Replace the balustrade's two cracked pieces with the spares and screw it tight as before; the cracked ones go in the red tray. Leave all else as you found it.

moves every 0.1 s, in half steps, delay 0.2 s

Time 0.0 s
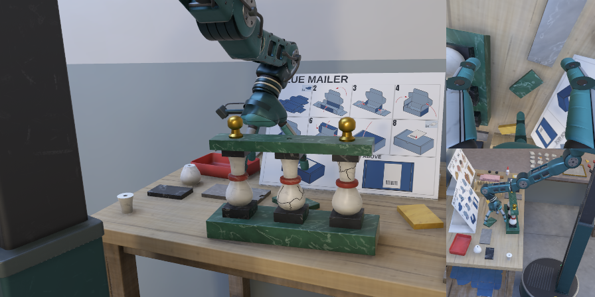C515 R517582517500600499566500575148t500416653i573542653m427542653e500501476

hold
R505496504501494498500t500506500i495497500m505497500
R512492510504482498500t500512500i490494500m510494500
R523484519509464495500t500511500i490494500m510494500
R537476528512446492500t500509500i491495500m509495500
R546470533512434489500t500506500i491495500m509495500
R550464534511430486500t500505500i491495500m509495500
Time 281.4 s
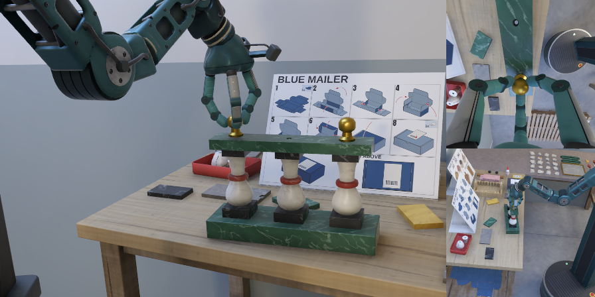C515 R501550486506600497418503442025t500479651i518510650m482511651e453515425

R500500500497618500500t500509497i487492494m513492494
R500500500497606500500m514492493
R502500499499588498500t500509496
R502502499500578500500
R502500499500556500500
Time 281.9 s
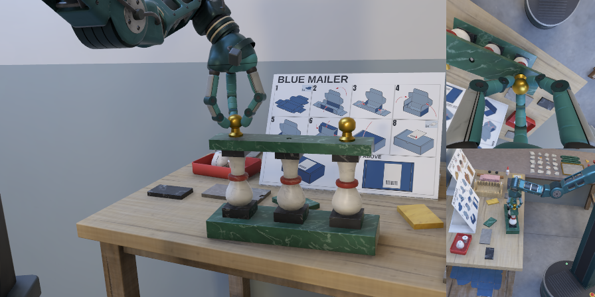C515 R501550487500600493415503553024t500479651i518510651m482510651e458497440

R502500499498526501500
Rt500505498i491495496m509495496
hold
R499500498
Rt500503499i495497498m505497498
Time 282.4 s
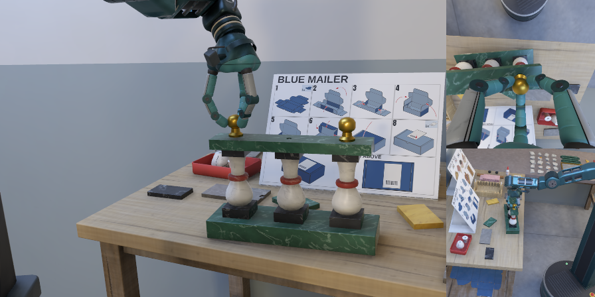C515 R501550487497600493443504582024t500479651i518510651m482510651e463483447

R500500500500498500500t500501500i500500499m501500500
R500502500500478500500t500499500i501501500m499500500
R500502500500448500500
R499500498500428500500
R497500500502412499500
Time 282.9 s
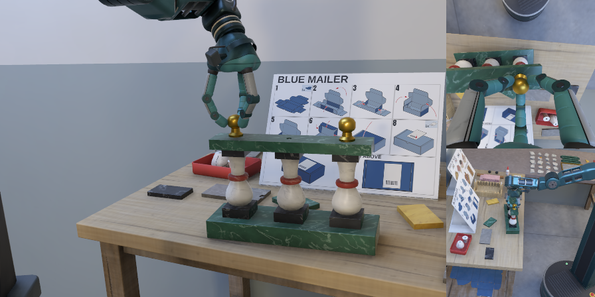C515 R501550487497600493438504578027t500478652i519511651m481511652e462486446

R497500500502396499500
R499500498500388500500
R499500498500384500500
R499500498502384499500
R499500498502384499500t500498501i501501501m499501501
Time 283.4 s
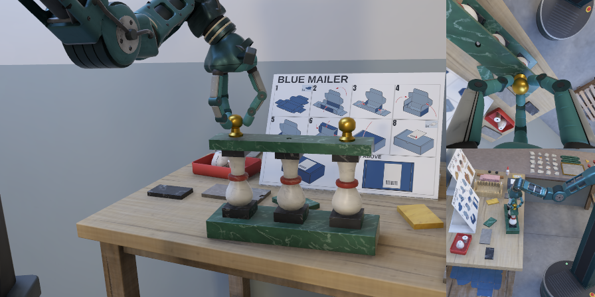C515 R501550487503600493400503504029t500477651i520511651m480511652e454508433

R502500499502414499500t500499500i500500501m500500501
R503498500502460499500t500505499i494496498m506496498
R500500500500520500500t500511496i487492494m513492494
R500502500500578503500t500512495i485491492m516491492
R500502500500610503500
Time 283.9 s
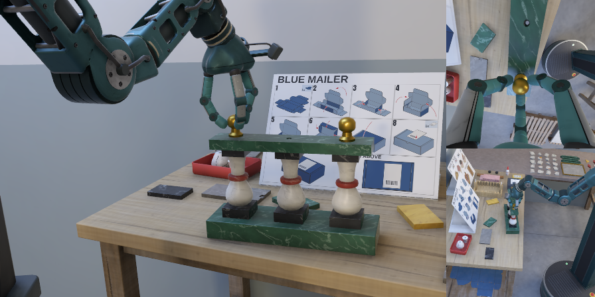C515 R501550487507600498430504428028t500477652i519511652m480511652e454517422

R500500500498618501500
R501500502497618500500
R501500502497618500500
R500500500497608500500
R500500500497590500500
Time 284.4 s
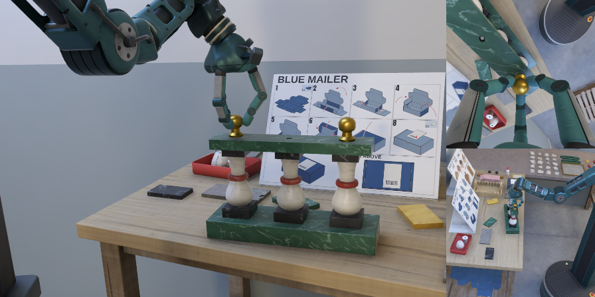C515 R501550487502600494401502512024t500480651i518510651m482510652e455506434

R500500500497580500500
R502500499500560500500t500505498i493496497m507496497
R502500499500528500500t500501500i499500500m500500501
R500500500498488501500t500499500i501500500m499500500
R500500500498452501500t500499500m499501500
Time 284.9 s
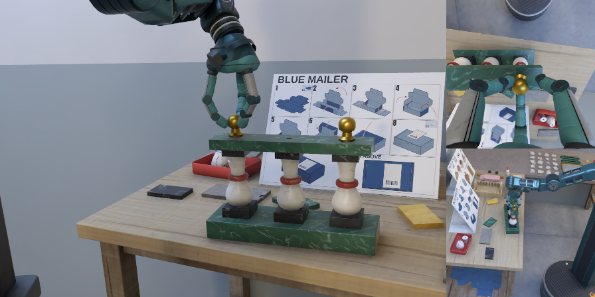C515 R501550487498600494437504578024t500479651i518510651m482510651e462486445

R500502500500430500500
R499500498500414500500
R497500500500398500500
R497500500502388499500
R499500498502384499500
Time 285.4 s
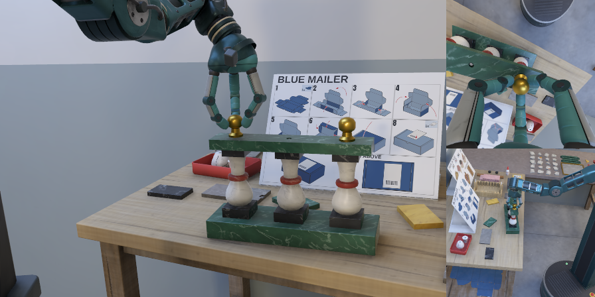C515 R501550487499600493416503554028t500478651i520511652m480511652e457499439

R500500497502382499500
R499500498502384499500t500501499
R500500500502410499500t500500501m501499500
R502498499502456499500t500505499i493496497m508496497
R500500500500514500500t500509497i487492494m514492494
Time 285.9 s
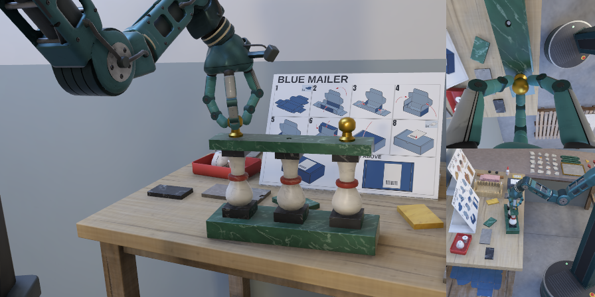C515 R501550487506600497417503444029t500477651i519511652m480511652e453515424

R500502500498572501500
R501502502498606501500m512493494
R501502502498616501500t500508496
R501500502498618501500t500509496i487492494m514492493
R501500502497618500500
